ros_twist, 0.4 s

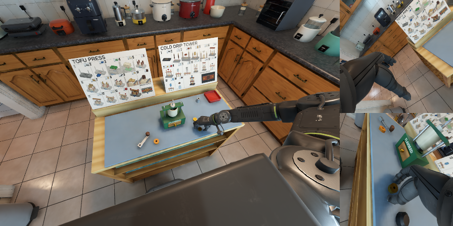R 396 -307 808, 0 0 -100, 63 77 0, 40, tips 13 13 104, 20 65 105, 5 65 105, -9 34 53, -18 33 48. L 326 488 1186, 0 0 -100, -100 0 0, 81, tips 13 10 103, 18 -89 104, 3 -89 105, -11 -90 102, -24 -88 86. Base. Head -17 54. Camera 121 -21 1464, 56 -17 -81, -29 -96 0

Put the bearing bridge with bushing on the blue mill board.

right_twist: {linear: {x: 0.001, y: 0.001, z: 0.142}, angular: {x: 0.00, y: 0.00, z: -0.16}}
right_gripper: {position: 0.040}
right_thumb: {thumb_x: 0.000, thumb_y: 0.000, thumb_z: 0.000}
right_index: {index_x: 0.000, index_y: 0.000, index_z: 0.000}
right_middle: {middle_x: 0.000, middle_y: 0.000, middle_z: 0.000}
right_ring: {ring_x: 0.000, ring_y: 0.000, ring_z: 0.005}
right_little: {little_x: 0.000, little_y: 0.000, little_z: 0.000}
left_twist: {linear: {x: 0.000, y: 0.000, z: 0.000}, angular: {x: 0.00, y: 0.00, z: 0.00}}
left_gripper: {position: 0.081}
left_thumb: {thumb_x: 0.000, thumb_y: 0.000, thumb_z: 0.000}
left_index: {index_x: 0.000, index_y: 0.000, index_z: 0.000}
left_middle: {middle_x: 0.000, middle_y: 0.000, middle_z: 0.000}
left_ring: {ring_x: 0.000, ring_y: 0.000, ring_z: 0.000}
left_little: {little_x: 0.000, little_y: 0.000, little_z: 0.000}
cmd_vel: {linear: {x: 0.000, y: 0.000}, angular: {z: 0.000}}
head: {pan: 0.00, tilt: 0.00}
